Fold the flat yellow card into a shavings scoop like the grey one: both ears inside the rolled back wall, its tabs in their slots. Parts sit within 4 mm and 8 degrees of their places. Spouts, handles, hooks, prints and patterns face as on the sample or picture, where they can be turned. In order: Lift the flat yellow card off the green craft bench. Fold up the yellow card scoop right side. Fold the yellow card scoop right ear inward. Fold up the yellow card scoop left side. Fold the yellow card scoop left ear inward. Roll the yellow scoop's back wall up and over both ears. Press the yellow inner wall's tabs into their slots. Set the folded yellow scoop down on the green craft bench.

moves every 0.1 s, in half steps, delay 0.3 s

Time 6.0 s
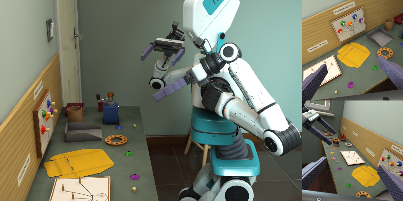C519 R507581612465526410406495535128e511629704 L509592533419557515526512596128e599610487

hold
R500494500 L500496500
R500482500e500482500 L500482500e500482500
R500468500e502468501 L500466500e502466501
R500456500e498456499 L500454500e498454499
R500452500e496452499 L500452500e495454497
R500454500e498454499 L500456500e497456498
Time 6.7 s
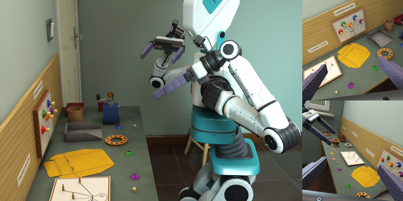C519 R507577612465526410406495535128e511625704 L509588533419557515526512596128e599606487

R500456500e500456500 L500458500e500456500
R500458500e500458500 L500458500e500458500
R500460500e500460500 L500458500e500460500
R500464500e502464501 L500464500e503464502
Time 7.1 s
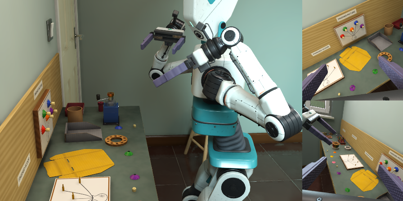C519 R507567612465526410406495535128e510617703 L509579533419557515526512596128e598598487

R500476500e506478502 L500476500e507476504
hold
hold
R500500500
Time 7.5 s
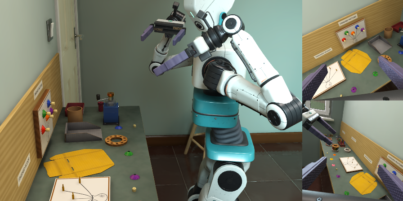C519 R507559612465526410406495535128e511607704 L509570533419557515526512596128e598588487

hold
hold
B500500501
B499500508
B498500519
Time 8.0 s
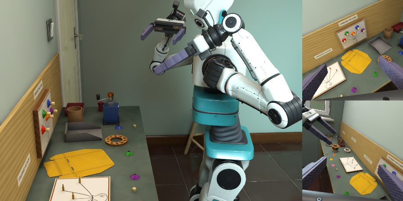C519 R507559612465526410406495535128e511607704 L509570533419557515526512596128e599588487

R501498498 B497500532
B496500543
L501500498 B496500553
R501500498 B495500561
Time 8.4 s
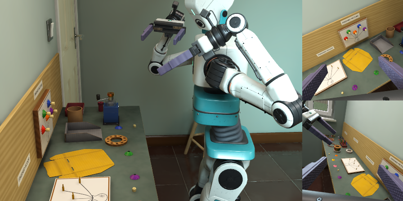C519 R508559609469526409405495531128e509607702 L512570530419557512522512597128e602588488

L501500499 B494499568
B493499572
B493500575
B494500576
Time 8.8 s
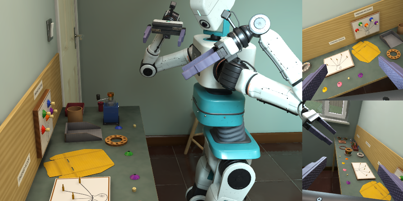C519 R513559594488526404401495512128e495607684 L533570518418557495503512599128e631588495

B494499574
B494499571
B494500566
B495500559
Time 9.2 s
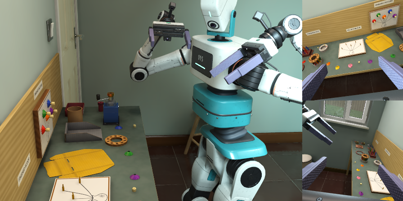C519 R522559578510526404401495488128e483607662 L559570509421557477480512597128e660588509

B495500550
B496500540
B497500529
R498500501 L498500501 B499500517
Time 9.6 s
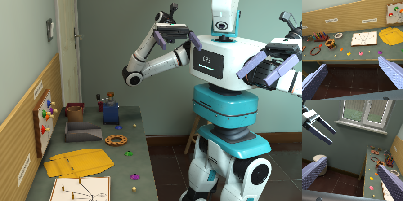C519 R531558568526526407404495472128e479607647 L579570506426557464464512593128e676588522

L496500501
hold
hold
hold
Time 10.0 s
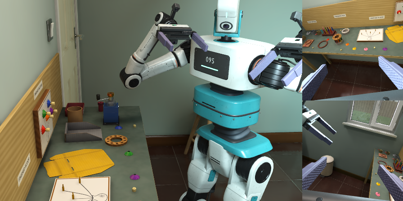C519 R535558565533526409407495465128e477607637 L588570506429557458457512589128e686588531

R465522476504512499500 L486518477514496505487
R429544451505522497500 L467536453527490509478
R415554444505526497500 L447544442529490509500
R413554447505528497500 L433546443525492508472
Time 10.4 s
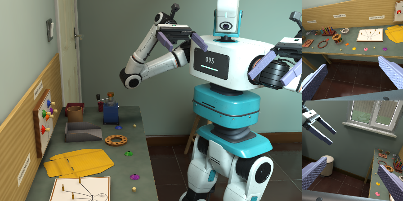C519 R534559564532526409406495466128e477607637 L587571506429557459457511590128e685587531

R414554450507528496500 L421542453519492507500
R413556455507530496500e516530512 L410536464514494507495e466458428
R412556457505530497500e517530508 L401532487512494505500e450462412
R412556459505528497500e515526508 L398530507512494505495e435470404
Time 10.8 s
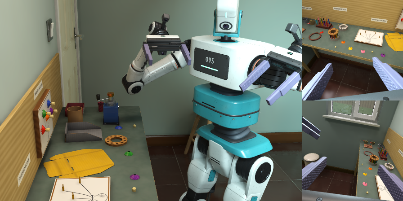C519 R513572551512530405401500488128e480616644 L573581493428561467450488586100e683581525

R412558464507528496500 L397526517512496505500
R412560466507530496500 L396522520512496505495
R411562470508532498500 L398522529512496505500
R410560472508530498500 L404518542512496505495
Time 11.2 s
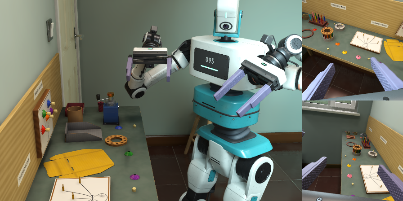C519 R494585542492535407400503510128e484622646 L551588492427562470448478583090e669574504

R411560476507530496500 L414512558512496505500
R412564480507532496500 L422510571512496505492e360516448
R412564482505532497500 L430504581514494507500
R413566486505532497500 L439500589517494508491
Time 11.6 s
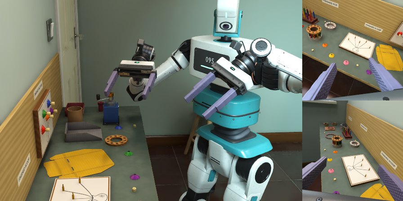C519 R474599535472541413405504532128e486625645 L530592501426562474446469578080e640579485

R413568490507534496500 L447498595520494507500
R413568492509536495500e501498481 L456496599525494508487e375492506
R417568493507534494500e465458501 L462492599527492509500e388488515
R419568499507536496500e441422512 L470492595532490510500e398490523
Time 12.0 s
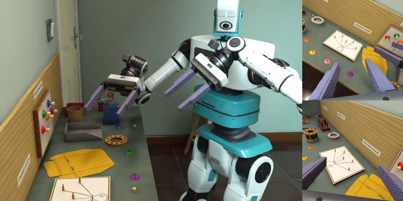C519 R457612532455546423415504552128e488628643 L517593518425562477445459572063e617580480

R417570506507536496500e446414500 L473494584534490510500
R422570509509536494500e466428480 L472498572534490512500
R426570511509536494500e484446465 L458496561534488512500
R437562513507534496500e497464457 L442494553534490510500
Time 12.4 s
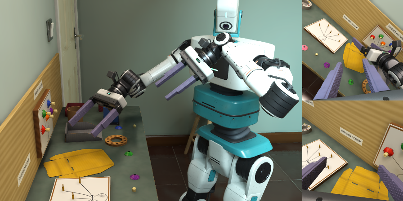C519 R436629531437552443434502575128e480615642 L508591541421560486443438555050e586578485

R461538510503522497500e502484470 L422492548532490510500
L414494542528492511500
L445496525517496508500
L483498507
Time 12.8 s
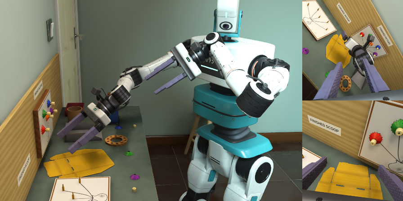C519 R423642534427557462454500589128e479607634 L496590553418556494445423532050e572581491

L499498498
L501500498500500500500
R498506499
R493530496e501500496 L500500500
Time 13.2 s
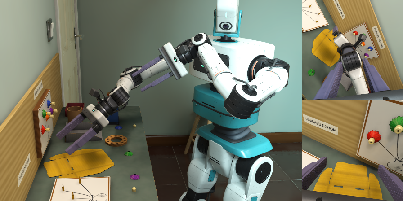C519 R423642534427557462454500589128e479607634 L489589556416554497447419525050e568584494

R487554491e504500491
R481562491500498500500e506504484
R478562489e507500481
R469554484e508488469
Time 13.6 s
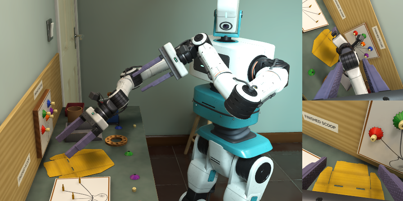C519 R421648533427557462454500589128e479607633 L489589556416554496447419525050e568584494

R459540478e511480456
R467532484e510484460
R483526492e508492475
R495514497e503494487
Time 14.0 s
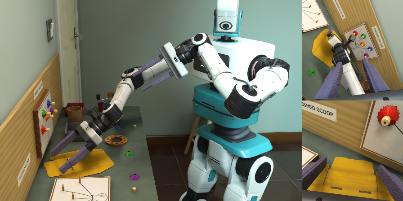C519 R416659530428557462453500588128e481606629 L489589556416554496447419525050e568583494

R493516498e502498493
Re503504497
hold
hold
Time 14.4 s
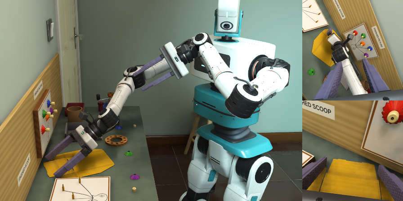C519 R413662528427557462453500588128e482603623 L489589557416554496447419525050e568584494

R493510498
R493504498501500498497
hold
R496502499500500500500
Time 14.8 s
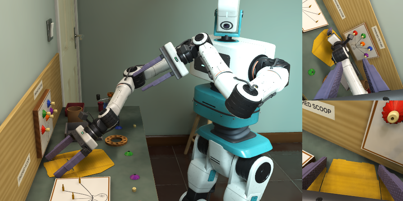C519 R413662528427557462453500588128e482603623 L489589557416554496447419525050e569584494

hold
hold
R500502500500500500497
hold
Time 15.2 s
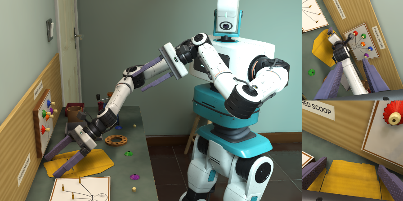C519 R412662528428558462453500588125e482603623 L489589556416554496447419525050e569584494

R500502500500500500497
hold
R500502500500500500497
hold
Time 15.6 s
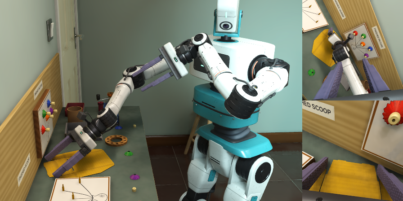C519 R412662528428557462453500588119e482603623 L489589556416554496447419525050e569583494

R500502500500500500497
hold
R498502501500500500497
hold
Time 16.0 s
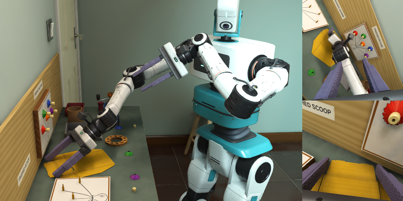C519 R412662528427557462453500588114e482603623 L489589556416554496447419525050e568583494

hold
R501500502e496490501
R510490506e488482509
R522476511e480470524
R536460517499498496500e472468534
R547448523496498493500e470466549
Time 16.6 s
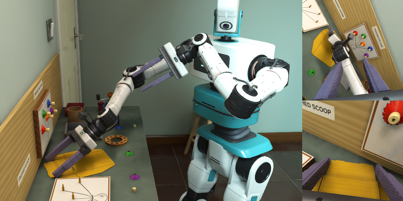C519 R413662528427557462453500588114e481601624 L489589556416554496447419525050e568584494

R549432520493496488500
R545420513489494480500
R536416505487492475500
R529416500485490473500
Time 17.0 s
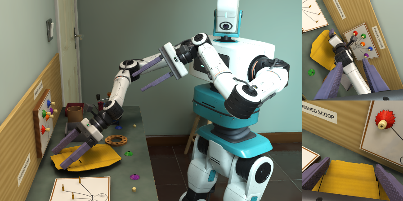C519 R420654532429558460453503588114e476596631 L489589556416554497447419525050e568584494

R519418495484490471500
R513420494484490471500
R509424494482490472500
R509428494482490472500
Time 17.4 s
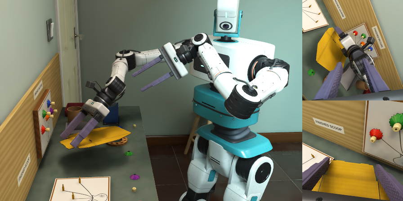C519 R429634534444566449449522583114e471586644 L489589556416554497447419525050e569584494

R507432494482490472500
R507440494485490473500
R505464497491494484500
R501488498497498495500
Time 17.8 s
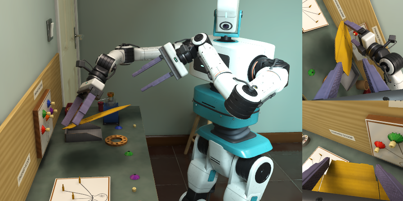C519 R430620533461568438450541577114e470582648 L489589556416554497447419525050e569584494

hold
R500502500
hold
hold
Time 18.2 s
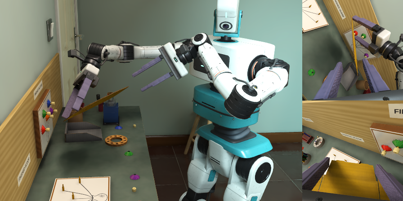C519 R431611532473567431453553571114e470581649 L489589556416554496447419525050e568584494

R501504502
hold
hold
hold
L470510520
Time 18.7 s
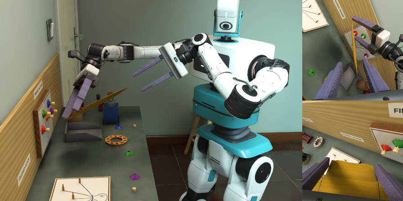C519 R431612532473567431453553571114e470581649 L489589556416554496447419525050e568584494

L441524541
L427536538
R498500501 L428542523
L429544507
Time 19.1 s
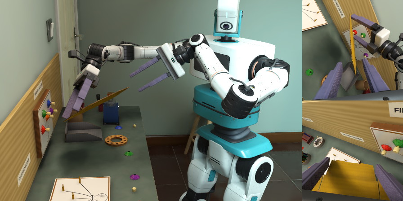C519 R432612532473567431453553571114e470581649 L484591559416554497447419525050e566584496

L431544496e489518513
L441538495
L456528497
L477514498
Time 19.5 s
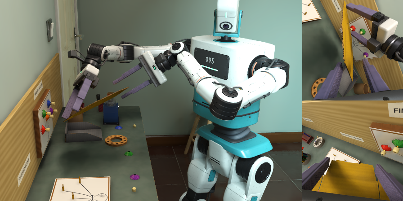C519 R431612532473567431453553571114e470581649 L468600563416554496446419525050e558588503

hold
L500500500
L500500500500500500460
L500500500500500500460
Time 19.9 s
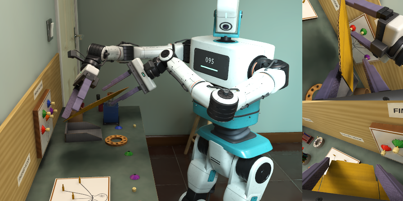C519 R431612532473567431453553571114e470581649 L460605563416554496447419525050e557591505

L500500500500500500460
hold
L500500500500500500465
hold
hold
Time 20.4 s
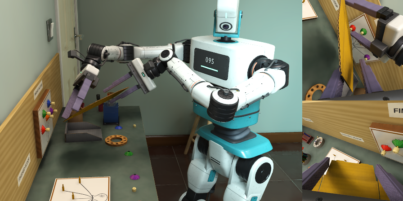C519 R431612532473567431453553571114e470581649 L460605563416554496447419525025e557591505

hold
hold
hold
hold
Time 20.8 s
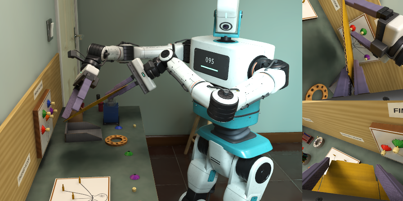C519 R431612532473567431453553571114e470581649 L460605563416554496447419525002e557591505

hold
R500500500500500500514
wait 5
R504494507505496495500 L502500499501502502500
R512482522511492489500 L503498497501504504500
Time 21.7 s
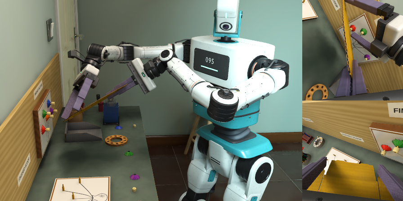C519 R431612532473567431453553571128e470581649 L460605563416554496447419525001e557591505

R522478527516490483500 L505494495502506506500
R528488521520488480500 L505492495502506508500
R529504509520490482500 L505494495503508510500
R530522496520490482500 L506494492503508512500
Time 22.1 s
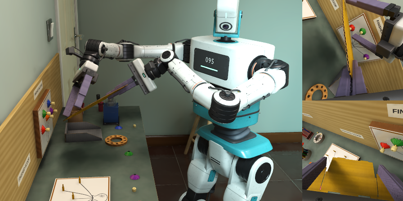C519 R433609535479573434453552572128e470579649 L461605562415552498449418526001e558592504

R523526494515492488500 L507494494502508508500
R512516497509498494500 L501496498501504504500
R496484507507500494500 L501494498500504506500
R482446519510500491500 L505492495501508510500
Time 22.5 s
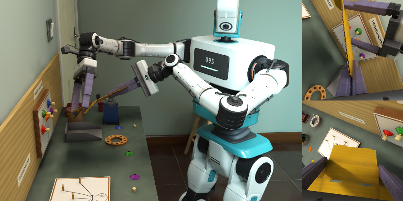C519 R440612536496584445454547575128e472575640 L462603561411546505457414527001e564595499

R487428535503502487492 L510490489504512515500
R497436552490508484500 L511488487505516517500
R502458568479512485480 L511488489505518517500
R512476575474512488500 L512486491505518519500
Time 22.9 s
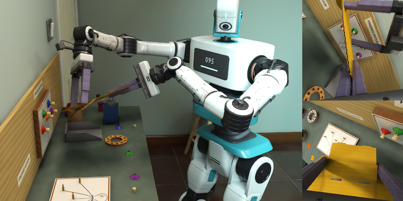C519 R438605539500586450457546578128e473571635 L463602560409541509463411528001e567596497

R523490577471512491488 L511488487505516519500
R529496579471510493500 L513488488505516517500
R530502581472508495489 L511488489505514517500e543502484
R531508579472508495500 L510488489505514517500e541500485
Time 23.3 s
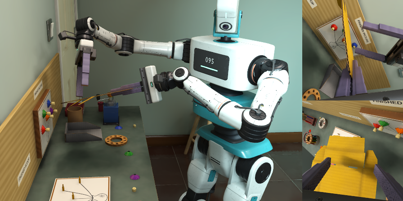C519 R440597554503577436468561572098e470573654 L466599557406527523480406528001e579601491

R534514574472506497485 L510490489504514515500e535508491
R533520570473504499500 L510490489504512514500e528514497
R526538551479504499491 L506492490503510512500e522512498
R516562521487502499500 L503496495502506508500
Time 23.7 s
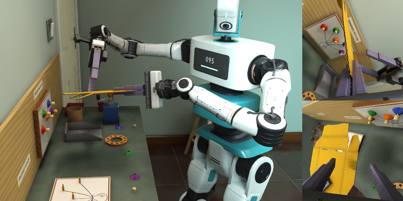C519 R446597571500561421475577559075e474583685 L468597555407514534495404526001e589602488

R506560498
R501532496 L499500498
R500508500500500500500
hold
